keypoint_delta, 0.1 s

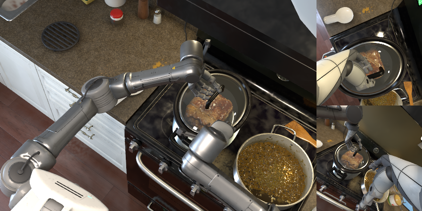R 229 1138 541, 0 100 0, 59 0 81, 104, tips 9 -10 133, 25 112 135, 7 113 135, -11 113 131. L 276 1245 812, 79 56 -27, 50 -83 -26, 25, tips 15 -30 134, 25 -72 135, 8 -70 134, -11 -77 132. Camera 1487, 4 86 51, 100 -5 0

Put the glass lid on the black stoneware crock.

R500500501500500500500500500 L482500517503495497496507501t500499500i501500500m501486503r499503500
